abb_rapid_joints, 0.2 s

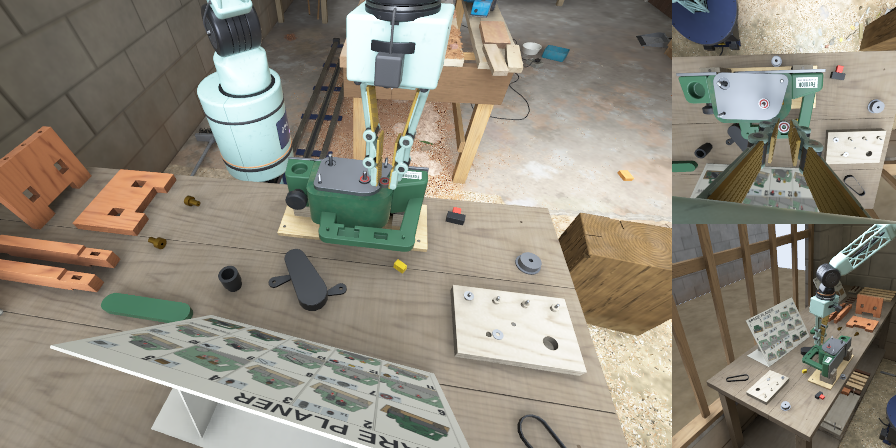R joints 48 28 97 -4 51 54, 537 -589 209, 1 -9 -100, 99 -17 2, 19. Torso joints 18. Camera 535 -1018 582, -13 62 -77, 99 16 -4
MoveAbsJ [47.9,27.8,97.3,-4.1,51.0,54.4], vmax, fine, tool0;
g_MoveTo 19.3;
Set_torso [17.5];

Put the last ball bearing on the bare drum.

MoveAbsJ [48.7,23.6,101.7,-4.2,52.2,53.6], vmax, fine, tool0;
g_MoveTo 0.0;
